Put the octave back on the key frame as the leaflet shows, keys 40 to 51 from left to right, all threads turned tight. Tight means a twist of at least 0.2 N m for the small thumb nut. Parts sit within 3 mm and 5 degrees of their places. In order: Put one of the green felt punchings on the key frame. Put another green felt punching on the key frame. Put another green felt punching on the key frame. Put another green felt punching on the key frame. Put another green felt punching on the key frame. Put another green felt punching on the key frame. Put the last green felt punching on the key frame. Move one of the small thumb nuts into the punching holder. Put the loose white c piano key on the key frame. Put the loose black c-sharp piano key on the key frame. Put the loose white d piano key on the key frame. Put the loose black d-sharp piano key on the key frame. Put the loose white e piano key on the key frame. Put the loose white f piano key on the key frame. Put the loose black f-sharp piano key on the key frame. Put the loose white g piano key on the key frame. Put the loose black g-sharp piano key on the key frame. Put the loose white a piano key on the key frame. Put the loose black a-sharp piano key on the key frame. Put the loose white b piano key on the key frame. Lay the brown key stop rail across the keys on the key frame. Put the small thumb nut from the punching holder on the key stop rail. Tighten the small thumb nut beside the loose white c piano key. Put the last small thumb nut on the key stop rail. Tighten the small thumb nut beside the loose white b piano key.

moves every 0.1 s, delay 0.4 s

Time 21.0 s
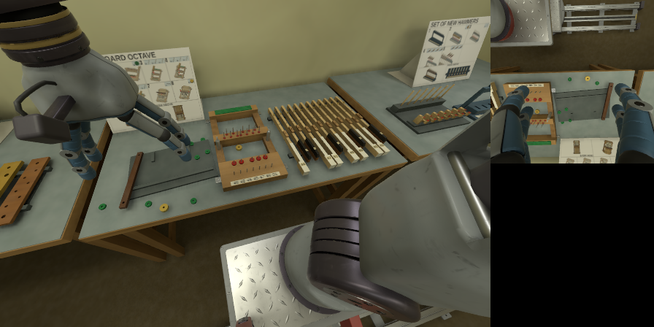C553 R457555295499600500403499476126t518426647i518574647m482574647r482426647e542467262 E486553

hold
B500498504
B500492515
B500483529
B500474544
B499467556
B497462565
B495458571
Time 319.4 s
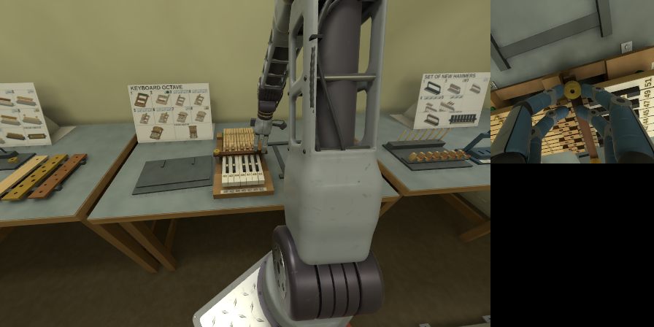C542 R517612400493600501484500401020t519483646i518518646m482506642r482493642e527487329 E465543

R505500506500558500500
R507500505500559500500t500512495
R508499503500559499500
R508499501500558499500
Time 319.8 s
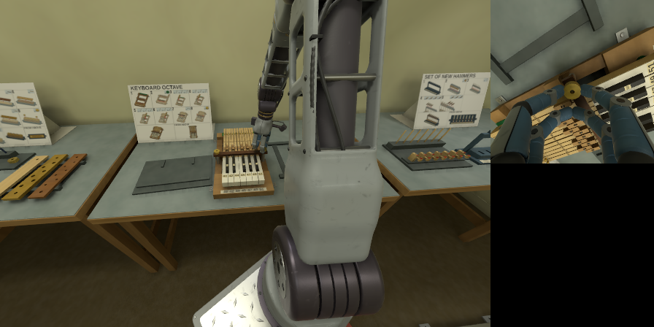C542 R518613401494600503454500411020t519483646i518518646m482506642r482494642e527487330 E465543

R508499500500558500500
R508499498500559500500t500513495i500480492m500494498r500506498
R507499497500559499500
R506499495500559499500
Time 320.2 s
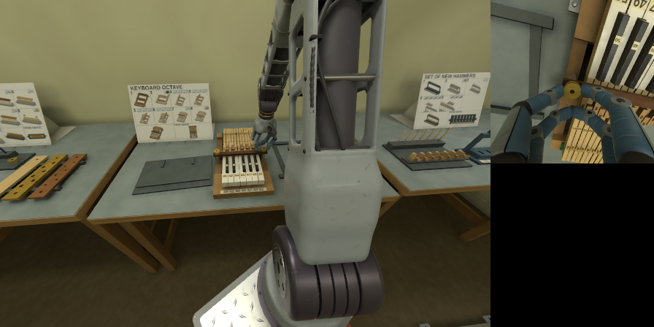C542 R521613403498600506403500477020t519483646i518518646m482506642r482494642e527487330 E465543

R505499494500559500500
R503499493500559500500t500513495i500483493m500495497r500505497
R501499492500559500500t500512495i500484494m500496498r500504498
R499499492500559500500i500485494m500497498r500503498
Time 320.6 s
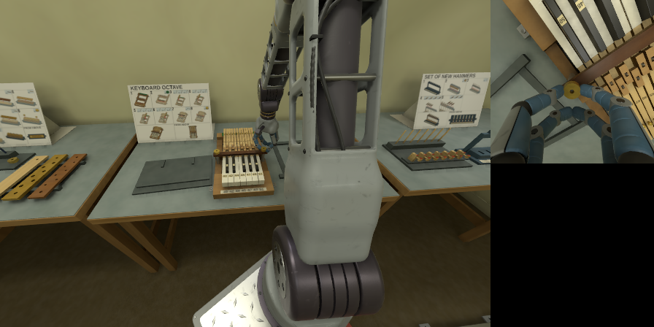C542 R525613402504600505419500558020t518482646i518518646m482506642r482494642e527487330 E465543

R498499492500558500500t500511496m500498499r500502499
R496499493500558499500
R495499494500559499500t501512495m500496498r500504498
R493499495500559500500
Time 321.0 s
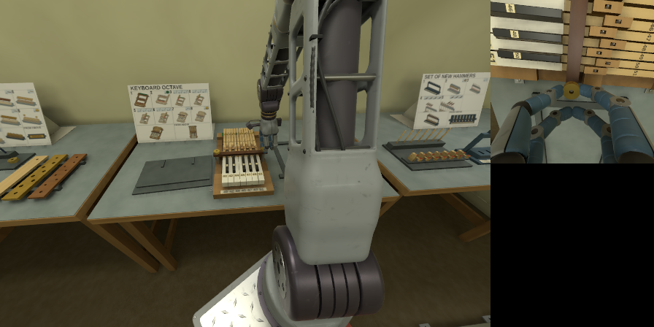C542 R526613399507600500491500600020t518482646i518517646m482506642r482494642e527487330 E465543

R492499496500559500500t501510496i500487495m500497498r500503498
R491499499500559500500t500504499i500495499m500499500r500501500
R492500499500556500500t499499500i500499500m500501500r500499500
R495500499500537500500i500500499
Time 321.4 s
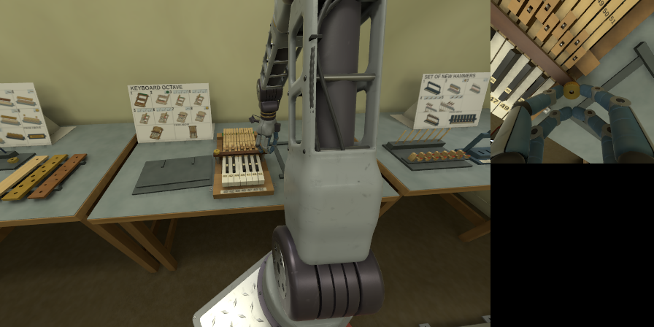C542 R525613396506600495570500572020t518481646i518518646m482506642r482493642e526487330 E465543

R498500499500513500500t500498500i500500499m500501500r500499500
R502500500500484500500i500500499m500501500r500499500
R506500500500462500500t500497500i500501500m500503500r500497500
R507501501500451500500t500497500i500503500m500504500r500496500
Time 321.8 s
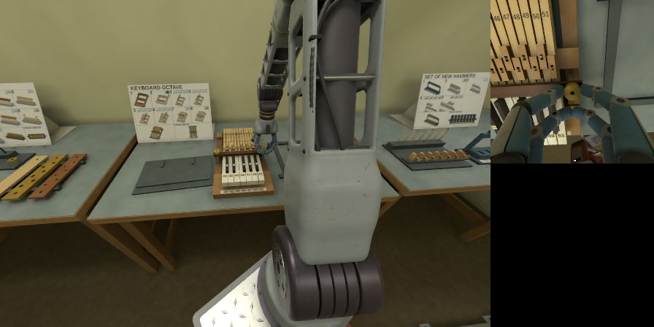C542 R522612395500600493600500496021t518482646i518519647m482507642r482493642e527487330 E465543

R507501502500448501500i500503500
R506500504500448501500m500509502r500492502
R506499505500449500500m500510503r500491503
R504500506500449500500m500510504r500491504
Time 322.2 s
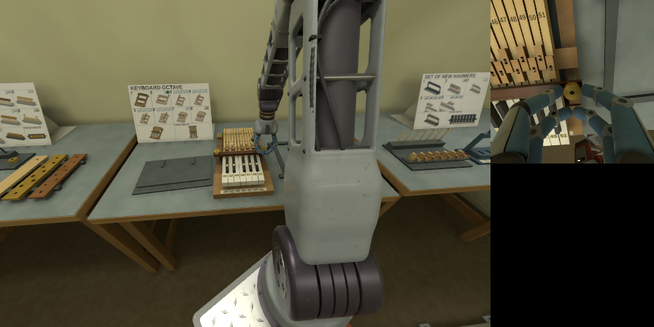C542 R522612395501600493600500510025t518479646i518520646m482508642r482491642e527487330 E465543

R503500506500451501500m500507503r500493503
R502500504500467500500
R501500501500487500500
Rt501500500m500501500
